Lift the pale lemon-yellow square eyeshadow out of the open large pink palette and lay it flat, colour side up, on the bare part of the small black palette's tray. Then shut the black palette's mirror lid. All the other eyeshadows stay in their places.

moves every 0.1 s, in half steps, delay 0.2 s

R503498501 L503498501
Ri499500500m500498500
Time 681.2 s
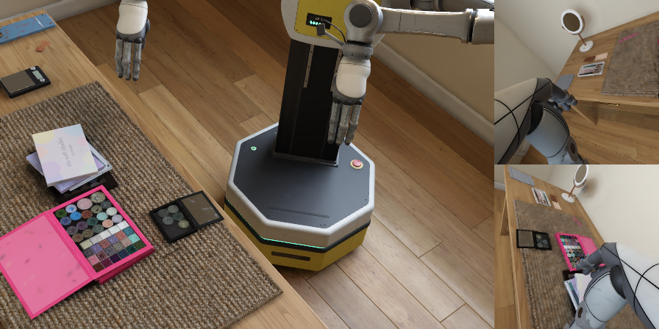C547 R448770583500600500486500401104t509490633i525612635m507613635r489613631e428747686 L566760527500600500514500599103t509510633i525388635m507387635r489387631e660704550

Ri497500500m499479498r500489501
Ri494500500m498453484r499455493
Ri493500499m500442458r499437468
Rm501459454r500447443
Rm502483467r501476450
Rr501495477
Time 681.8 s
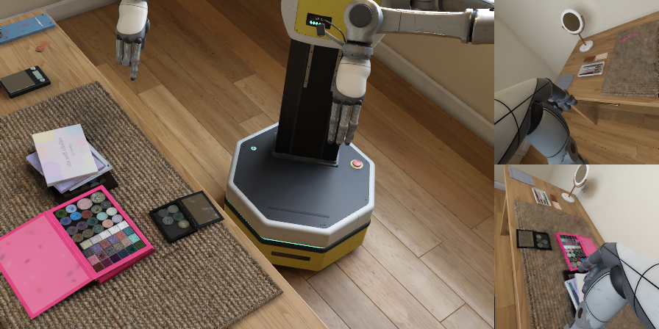C547 R448770583500600500486500401075t509490633i517612634m506551597r488548599e428746686 L566760527500600500514500599103t509510633i525388635m507387635r489387631e660704550

Rm500499493r501499493
Rr500500497
Rm500500497
Rr500501498 Lt500497501i500497499m500499500
Lt503477505i501486494m500491499r500497499
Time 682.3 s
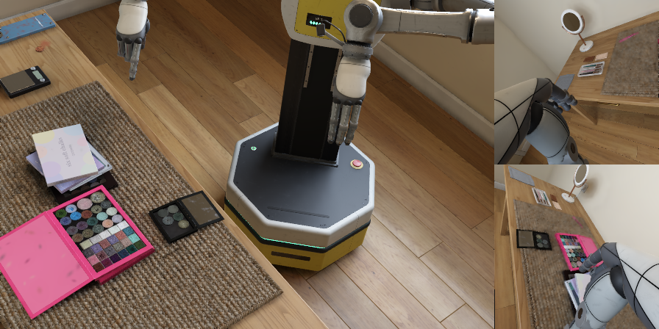C547 R448771583500600500486500401074t509490633i517612634m506547581r489543572e428746686 L566760527500600500514500599103t509510633i525388635m507387635r489387631e660704550

Lt510438501i503471483m499476495r498485495
Lt517408482i503465475m499460485r495472487
Lt517415468i503470474m498464482r493466479
Lt513443465m499478486r495479486
Li501493492m499489490r497489491
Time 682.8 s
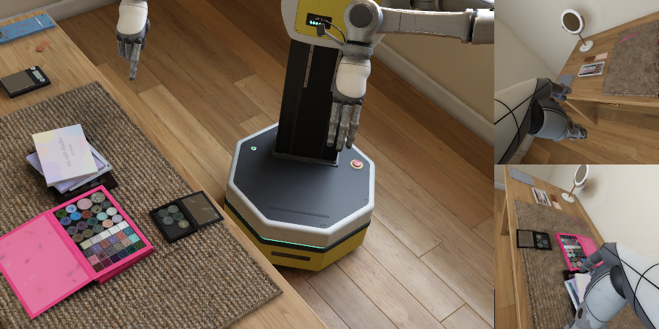C547 R448771583500600500486500401074t509490633i517612634m507547581r489544571e428746686 L566760527500600500514500599055t524422623i528353614m505348622r484359619e660704550

Lt502493494i499502502m500496496
Lt499505502i493524520m499521513r500507506
Lt497520499i489556529m499574519r502550520
Lt495538489i492584522m501606485r506596498
Lt495544480i497573508m503585455r507593457
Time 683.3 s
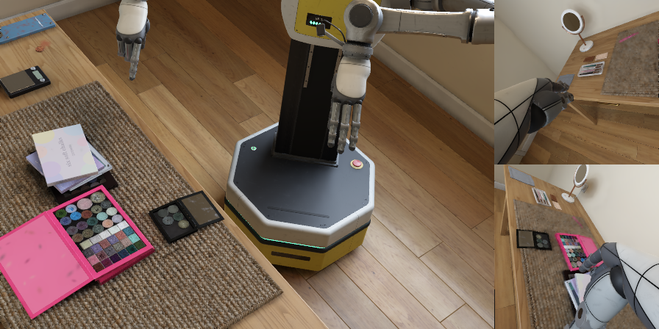C547 R448771583500600500486500401074t509490633i517612634m507547581r489544571e428746686 L566760527500600500514500599018t528405608i521372628m504368631r482364621e660704550

Lt496541476i502554499m503539454r506553444
Lt497536472m501508478r502513463
Lt497534471i505533496
Li504529495m500501497r500500496
Lt498531465i503521496m500501497
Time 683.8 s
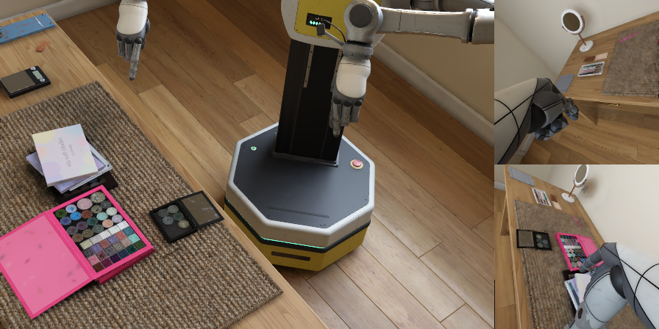C547 R448771583500600500486500401074t509490633i517612634m507547581r489544571e428746686 L566760527500600500514500599000t524423624i514420639m507453585r489457573e660704550

Re498506496 Lt500515474i501510497
Re498518490 Lt500505496i500502499m500500498
Re498530484 Lt500501498i500502499m500500498
R500498500t500503501i499493502e498530484 L499498503t500500498i500502499
R497496482497504499500t501507501i499490502e496508474 L481500495497506503500
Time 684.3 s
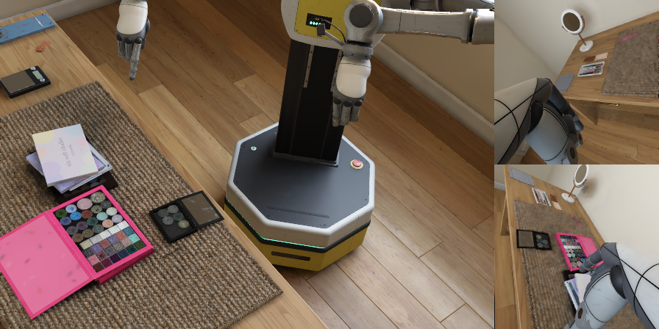C547 R449771583500600500486500401074t509490633i517612634m507547581r489544571e427750685 L566760527500600500514500599000t522454589i518443634m507453581r489456571e660704550

R493494457497510497500t502510501i500487501e490478465 L457502485492512506500i500501500
R487492432495516493500t502511500i500489500e488454449 L432504476488518507500t500499499
R482492414494520492500t501509500i500490500e487436443 L414504470487522510500
R481490406492520490500t502509500i500491500 L406504467485524511500
R483488407491520493500t501509500i500490500 L406502467483524511500
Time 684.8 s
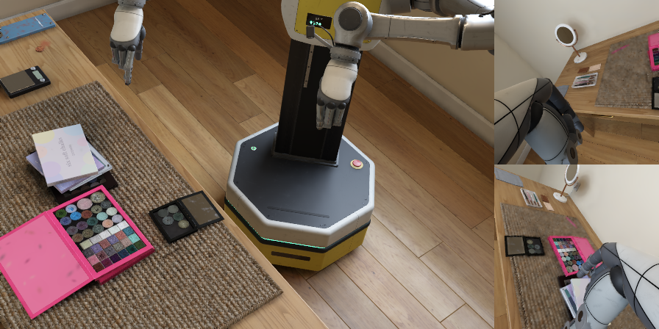C547 R446770569505600498476499403052t511503634i516595636m507547581r489544571e425743674 L552761522495600494526507596000t522453587i518444634m507453581r489456571e652708546

R486490424491518493500t502510500i500490500 L422502474485520511500
R486492441491516495500t502509500i500489500e507432458 L440502481489516509500e461522490
R488492449493514494500t501509500i500489500e500478457 L448500485490516508500e469518493
R486490445493514494500t501508500i500489500e492532443 L442500481489516509500e466524492
R485492426491518493500t501507500i500489500 L424504473487520512500e456532492
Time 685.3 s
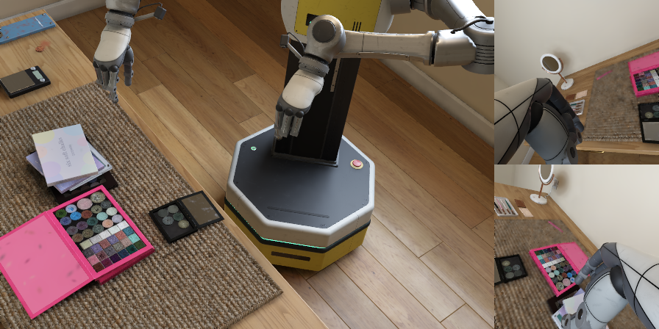C547 R441768549510599492461497408030t513517634i516579636m507547581r489544571e425725661 L532761514487598484541520589000t522453587i518444634m507453581r489456571e640714543

R482494410491520493500t501508500i500493500 L411506467486524512500
R484492403492520492500t501509500i500493500 L406506465484524513500
R486490404492522492500t502511500 L408504465484524513500
R485488407491522493500t500502499i500495499 L406502467484526513500e434542501
R484490409491522493500t501514496i503484495m500500498r500500498 L407502469484526513500e429540506
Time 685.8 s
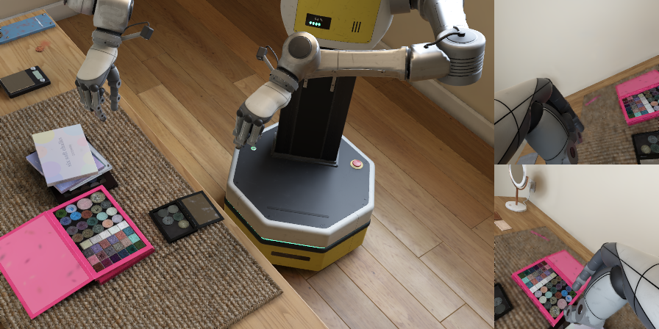C547 R436766525516597485445496416011t515530634i516566636m507547581r489544571e425741637 L508763505475594477556534576000t522453587i518445634m507453581r489456571e625723542

R483492407491522493500t500501500i500499500m500500499r501500500 L407502469482524514500e430544509
R483492405492522492500t500501501r500500501 L406504467482524514500
R483490405492522492500t499498502m500500501 L406504465484524513500
R484492414491522495500t500506499i501495498m500499500r500500499 L413504467484524513500
R487492427492518497500t500502500i500501500r500499500 L428502473485520511500
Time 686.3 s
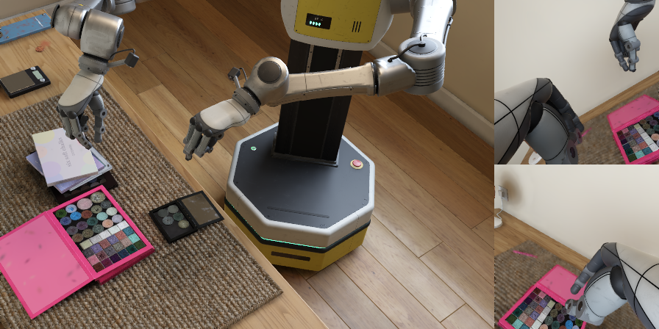C547 R432764500521595476430497429005t516535634i517563636m507547580r489544571e433746613 L481764495460588472567548556000t522453587i518445634m507453581r489456571e606732545

R491492445494514496500r500499500 L445500482489514509500
R495494461495510498500i499505501r500500501 L461498488492510508500
R496496476496508500500m500500501 L475498493494508507500
R500498489 L490496497
hold
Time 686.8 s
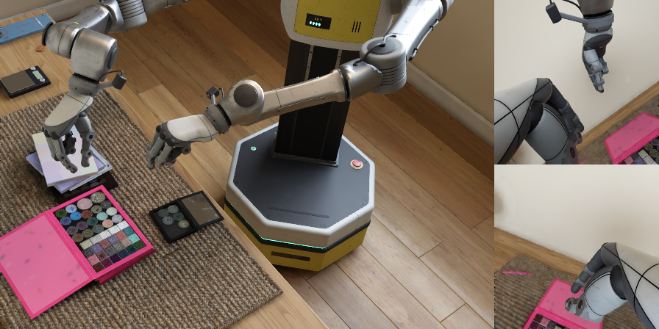C547 R429764485521593470422498437002t516537634i517564635m507547580r489543572e440744600 L467765489452583471571556543000t522453587i518445634m507453581r489456571e590737552

hold
R502496504
hold
hold
R503494503 L507498506
R504494505
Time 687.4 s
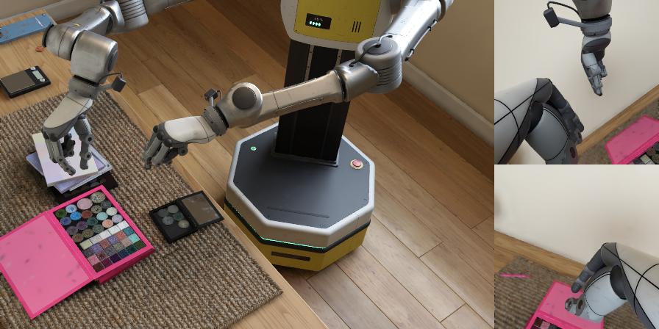C547 R429763485521593469422497438003t516537634i517564635m507547581r489543572e440745600 L466765489451582471570557542000t522453587i518445634m507453581r489456571e589738552

L507498506
R503496503
hold
hold
R503500503e507514491 L503500503
R503508503e506520493 L503508503e489506505
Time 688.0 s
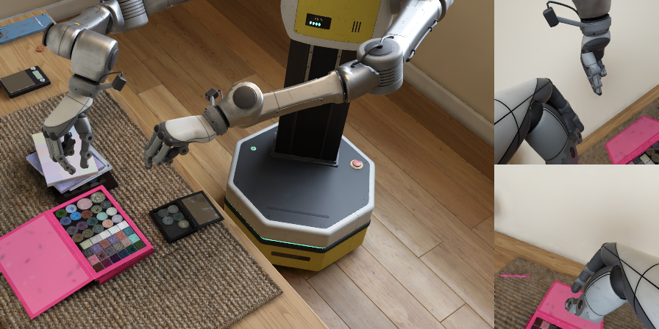C547 R429763485521593469422497438003t516537634i517564635m507547581r489543572e440744600 L466765489451582471570557542000t522453587i518445634m507453581r489456571e590738552

R503522501e506526493 L504520505e493522503
R501532502e504532494 L504532505e493536503
R503542501e502542495 L503546503e492546506
R503548501e503548497 L503550503e492550506
R503546503e504550494 L504548505e493550505
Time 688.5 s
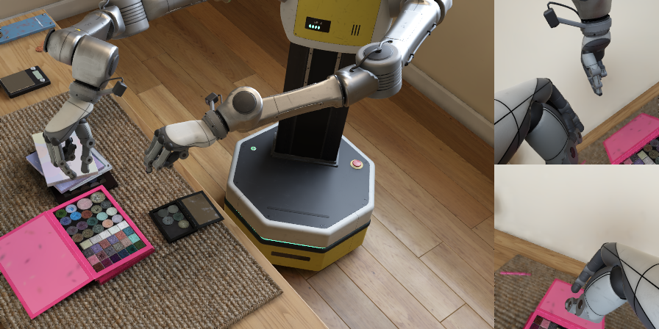C547 R429769485521593469422497438003t516537634i517564635m507547581r489543572e440752600 L466771489451582471570557542000t522453587i518445634m507453581r489456571e590745552

R502540504e504548494 L504540505e492546506
R503532503e504538494 L504532505e492536506
R503530503e504536494 L504530505e492534506
R503526503e504534494 L503528503e492532506
R503532501e504538494 L503534503e492536506
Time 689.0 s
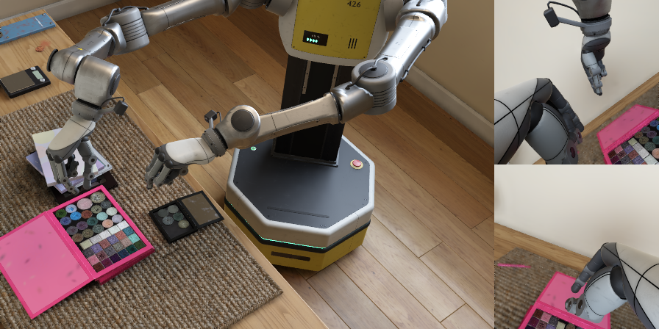C547 R429781485521593469422497438003t516537634i517564635m507547581r489543572e440763600 L466783490451582471570557542000t522453587i518445634m507453581r489456571e590756552

R501540502e504546494 L503542503e492544506
R501546502e504550494 L503546503e493550505
R503546503e504548494 L504546505e493550503
R503536503e504540494 L504538505e493542503
R503530503e504538494 L503532503e492536506
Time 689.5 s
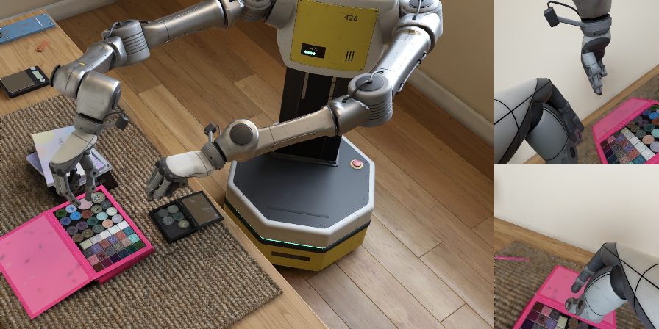C547 R429792485521593469422497438003t516537634i517564635m507547581r489543572e440774600 L466794489451582471570557542000t522453587i518445634m507453581r489456571e590767552

R503534503e504542494 L503536503e492540506
R503538501e504544494 L503538503e492542506
R503536501e504542494 L503536503e493538503
R501526502e505538491 L503526503e493530503
R502512504 L504514505
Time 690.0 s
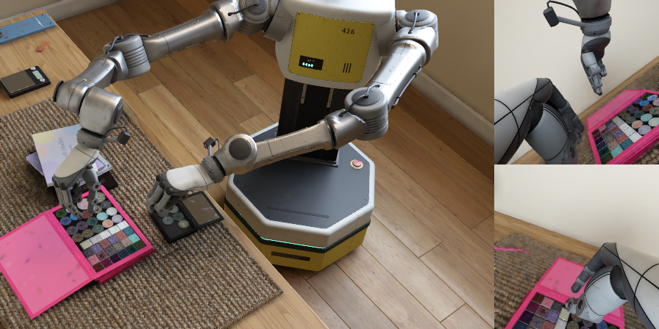C547 R429803485521593469422497438003t516537634i517564635m507547581r489543572e440785600 L466804489451582471570557542000t522453587i518445634m507453581r489456571e590778552

hold
hold
hold
hold
hold
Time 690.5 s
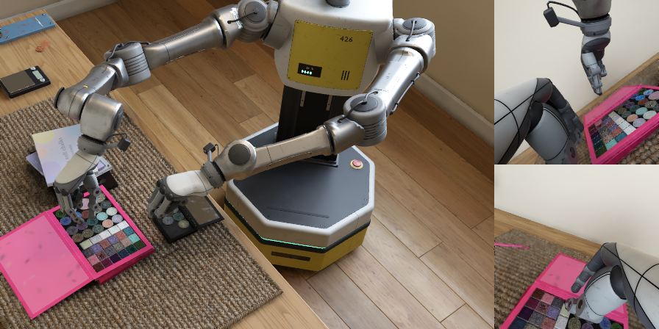C547 R429805485521593469422497438003t516537634i517564635m507547581r489543572e440787600 L467807490451582471570557542000t522453587i518445634m507453581r489456571e590780552

L499512498
L497526493
L494542490498498501500
L493548488
L494546492
